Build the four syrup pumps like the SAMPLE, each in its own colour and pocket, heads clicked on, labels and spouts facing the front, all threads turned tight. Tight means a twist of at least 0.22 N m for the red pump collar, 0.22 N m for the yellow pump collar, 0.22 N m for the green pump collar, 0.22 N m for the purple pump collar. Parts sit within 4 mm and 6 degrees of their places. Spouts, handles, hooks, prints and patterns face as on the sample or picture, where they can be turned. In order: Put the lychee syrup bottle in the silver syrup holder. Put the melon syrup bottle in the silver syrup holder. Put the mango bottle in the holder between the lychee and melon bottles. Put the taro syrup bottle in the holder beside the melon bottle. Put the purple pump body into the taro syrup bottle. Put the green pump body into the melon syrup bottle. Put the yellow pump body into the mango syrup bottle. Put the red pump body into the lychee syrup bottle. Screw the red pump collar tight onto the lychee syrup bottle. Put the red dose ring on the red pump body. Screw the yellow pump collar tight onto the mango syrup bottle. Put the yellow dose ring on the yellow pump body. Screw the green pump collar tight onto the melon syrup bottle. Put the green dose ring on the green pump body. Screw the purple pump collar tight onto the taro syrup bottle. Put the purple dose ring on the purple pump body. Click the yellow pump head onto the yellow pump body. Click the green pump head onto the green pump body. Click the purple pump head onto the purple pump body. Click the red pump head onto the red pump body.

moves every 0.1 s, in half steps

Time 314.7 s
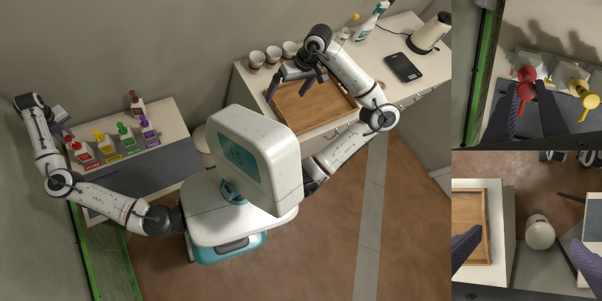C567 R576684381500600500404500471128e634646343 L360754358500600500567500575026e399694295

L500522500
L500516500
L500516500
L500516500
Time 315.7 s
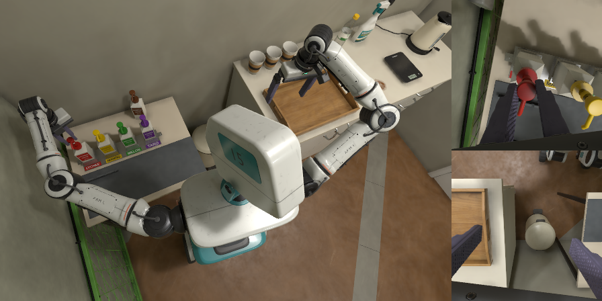C567 R576684381500600500404500471128e634646343 L360757358499600500567500575026e399695294

L500532500
L500538500
L500540500
hold
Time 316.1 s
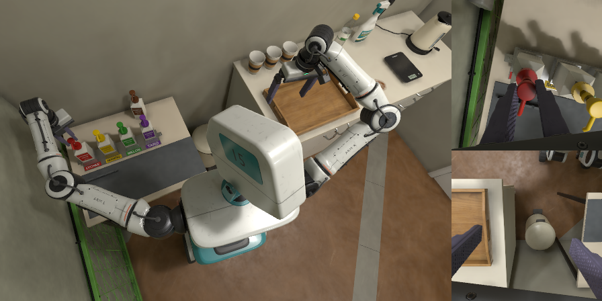C567 R577684381500600500404500471128e634646343 L360759358499600501566500575026e399696294

L498540499
hold
hold
L500520500
L500504500498502496516
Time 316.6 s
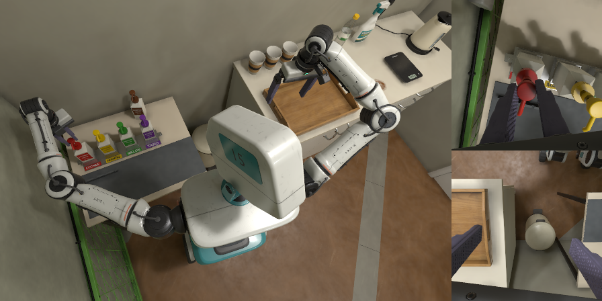C567 R576684381500600500404500471128e634647343 L360759358499600500567500575026e399696294

L500500500
hold
L500500500500500500500
hold
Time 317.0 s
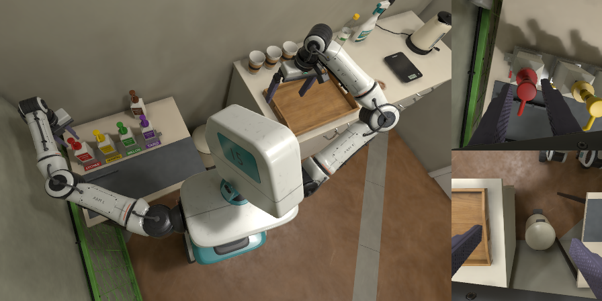C567 R576684381500600500404500471128e633646343 L360759358500600500567500574042e399696294

hold
L500496500
L503478499
L506458499
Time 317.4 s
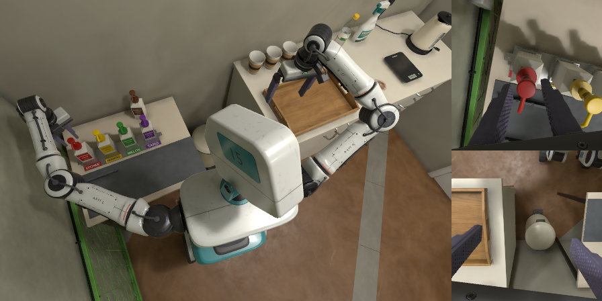C567 R576684381500600500404500471128e633646343 L360755358500600500567500574042e399695294

L524450491
L548454487
L574466480e485492448
L590476476e486494442
